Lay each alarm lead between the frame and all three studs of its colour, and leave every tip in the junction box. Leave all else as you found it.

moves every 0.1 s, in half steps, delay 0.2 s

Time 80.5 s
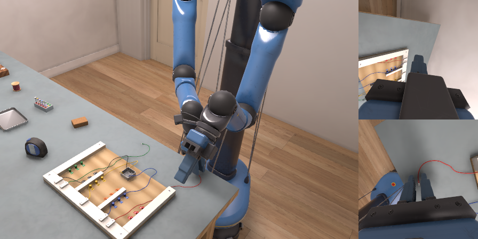C535 R532699456515597482421501439016e515651548 L512650398455568443458427446000e569657488

R499508502502500501484
R500504500
R500504500500500500500
hold
hold
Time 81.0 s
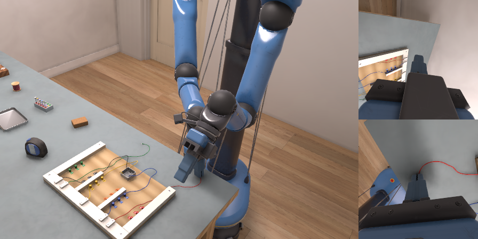C535 R533702456510599486420500440002e518647543 L512649398455568443458427446000e569657488

hold
R500492503
R498476506498498499500 L500500500
R493458510492496494500
R490452517484490485500
R490460527463480470500
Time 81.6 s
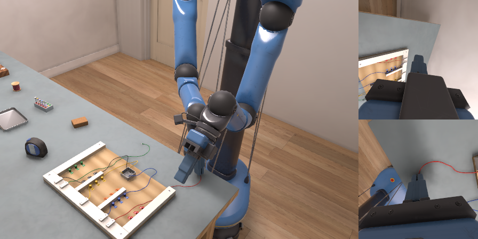C535 R532698456511598485421500439002e518648544 L512650398455568443458427446000e569657488

R489472534443472453500
R491484543434478441500 L498500503
R494490545435490437500 L492506504
R497494540449498442500 L480518507
R502498534466504455500 L463532513
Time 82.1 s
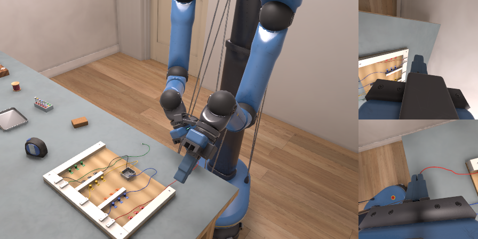C535 R530690465550572451432497427002e509662568 L511650398455568443458427446000e569657489

R508500526484504475500 L441550519
R510500520494502491500 L425562524
R509498512 L414568528
R507500508 L410570530
R504500505 L412572532
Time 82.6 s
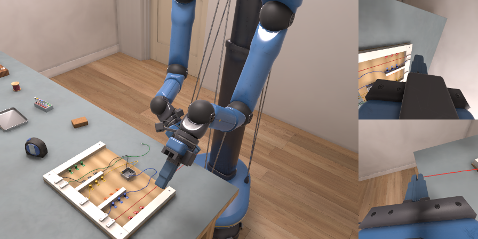C535 R531690473565544438431500428002e509667587 L497662403455568443458427446000e567658493

L413570530
L414568528
L420564528
L444546521
L470524513
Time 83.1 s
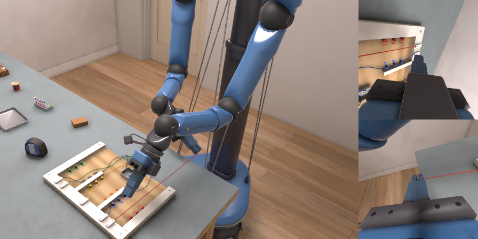C535 R532690473565544438431500428002e509667588 L473682411455568443458427446000e558657497

L488506506
L497500500
hold
hold
L504506498
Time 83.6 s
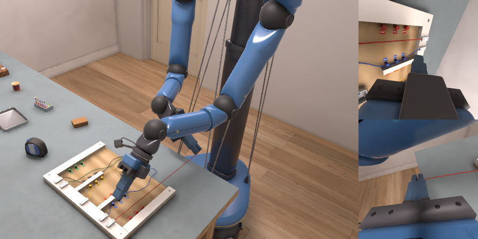C535 R532690473565544438431500428002e509667588 L466687413455568442458427446000e554655497

L509516494
R500500500 L512530491
L516534489
R501500498 L518524486
R500500497 L519512484
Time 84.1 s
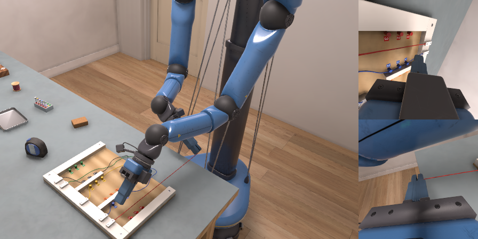C535 R531690473565544438431500428002e509667588 L468692411455568442458427446000e555655497

R500500493 L520506480
R501502486 L518504476
R500502480 L513502475
R498502479 L509502474
R496504485 L504504481
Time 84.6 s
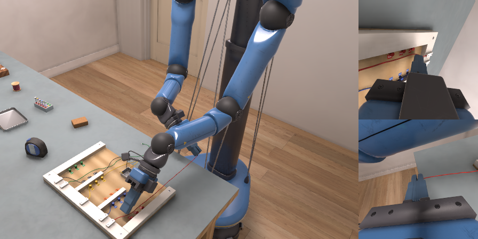C535 R532690471565544438431500428002e509667586 L473695406455568443458427446000e557656495

R496504489 L500510487
R495508494 L498512493
R494510495 L496512495
R496516499 L496510495
R500522503 L498506496
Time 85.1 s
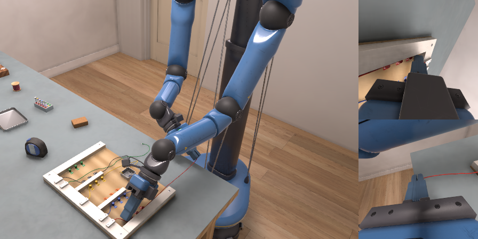C535 R530692467565544438431500428002e508666582 L474698402455568443458427446000e556654493

R504520508 L495504504
R507512510 L490500510
R510504510 L488496513
R510500507 L491492516
R506500505 L498482523
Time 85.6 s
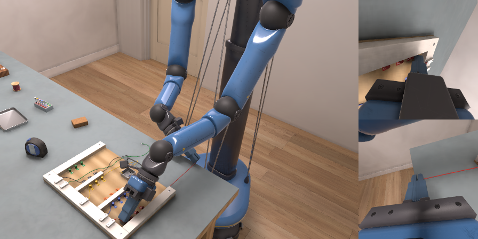C535 R531696469565544438431500428002e508666583 L472699402455568442458427446000e555653492

L508470526
L528458513
L545454496
L557454477
L559458467
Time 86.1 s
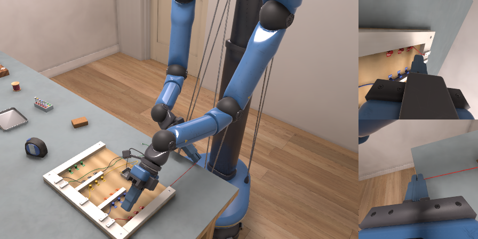C535 R532696469565544438431500428002e509666584 L475691407455568442458427446000e558656496

L545470473
L524482485
L509492494
L501496498498500499500
hold
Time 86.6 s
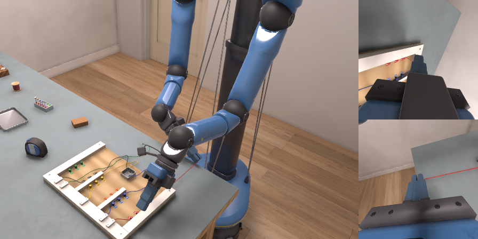C535 R532696469565544438431500428002e509666584 L486683401455568443458427446000e563658495

hold
R490498507 L506502525517502508500
R476498515 L511508553534504518500
R462500521 L516512579553506527500
R451500526 L519514602568508533500
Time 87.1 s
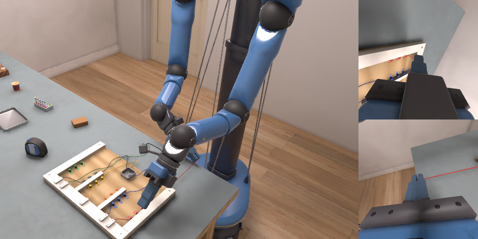C535 R530696470565544438431500428002e508666585 L487684404452571449460430441000e564658495

R448500526 L523516610574510538500
R448500526 L523518610576512539500
R452500524 L522518608576512539500
R460500520 L522520604573510537500
R476498512 L519526582557508527500
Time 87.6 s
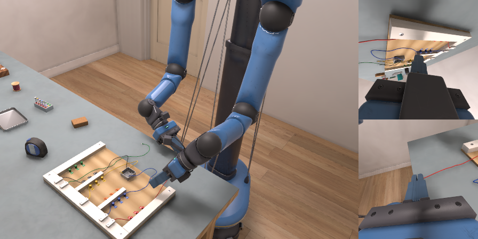C535 R517696477565544438431500428002e507667588 L492688432426567500471468410000e574662500

L514532555538506519500
R497500500 L509538532520504510500
R490500500 L506540515508502503500
R460494503500502500500 L504530505
R432484501500506500500 L502518501
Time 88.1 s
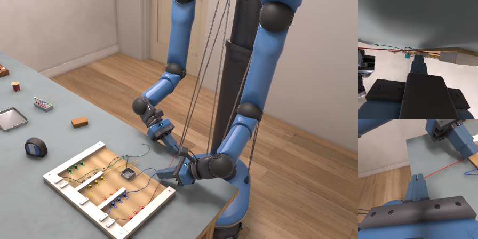C535 R512696480565544438431500428002e507667589 L496696448416547526469498405000e580664505

R422466492499512502500 L500508500
R422452477499520502500
R424452461497526500500
R425462450497528500500
R428480439498532499500
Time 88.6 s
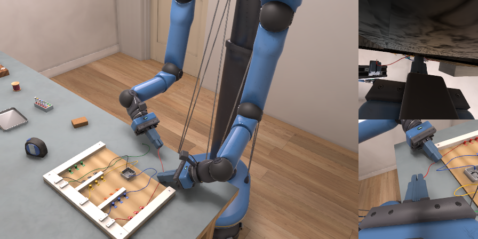C535 R494688477557544430423499437002e503666586 L497699448416547526469498405000e580664505

R433494430497534498500
R442506424496532499500
R454516421497530498500
R469518425497524498500
R481514436498516499500
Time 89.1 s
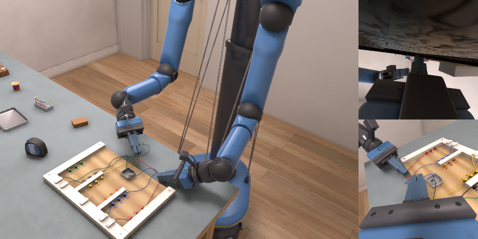C535 R476685459535541416408499461002e497664577 L497699448416547526469498405000e580664505

R484510461
R482508484
R486504495500502500500
R494502498
hold
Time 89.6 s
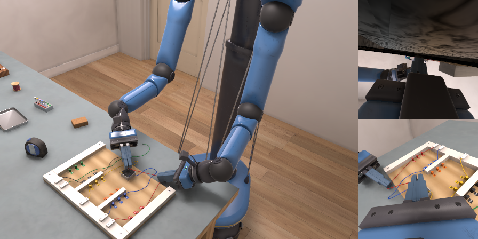C535 R470688447528539412405500470002e493660568 L497699448416547527469498405000e580664505

hold
L496500499
L492492497
R497504500 L498474493
R497508500 L507456490
R497510500 L513448492
